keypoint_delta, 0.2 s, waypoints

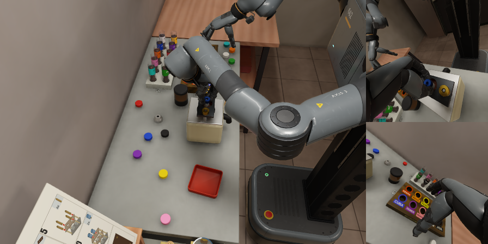R 135 646 967, 0 100 0, -99 0 16, 96, tips 17 -13 122, 29 106 123, 6 107 125, -18 107 121. L 69 664 666, -1 100 -2, -74 -2 -67, 17, tips 16 -29 124, 25 -63 124, 6 -63 124, -13 -40 60. Base. Camera 1642, -2 76 65, 100 2 0

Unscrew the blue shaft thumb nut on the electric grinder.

R500500501 L500502500522501508483500499t502480494i499509497m500508497r500499497 B500500500
